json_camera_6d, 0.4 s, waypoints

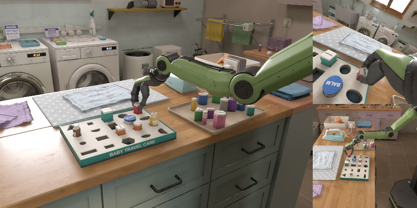R -69 2 1043, -22 92 31, -53 -38 76, 22, tips 15 28 124, 24 65 125, 6 65 125, -10 43 56. Base. Camera 467, 2 -92 -39
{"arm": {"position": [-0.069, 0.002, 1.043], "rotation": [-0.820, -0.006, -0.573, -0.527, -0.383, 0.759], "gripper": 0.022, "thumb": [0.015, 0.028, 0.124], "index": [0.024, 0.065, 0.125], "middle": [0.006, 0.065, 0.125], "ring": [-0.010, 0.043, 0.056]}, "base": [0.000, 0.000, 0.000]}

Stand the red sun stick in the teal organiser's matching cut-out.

{"arm": {"position": [-0.069, 0.008, 1.046], "rotation": [-0.819, -0.008, -0.574, -0.528, -0.382, 0.758], "gripper": 0.007, "thumb": [0.016, 0.039, 0.121], "index": [0.023, 0.059, 0.124], "middle": [0.006, 0.062, 0.124], "ring": [-0.010, 0.043, 0.056]}, "base": [0.000, 0.000, 0.000]}
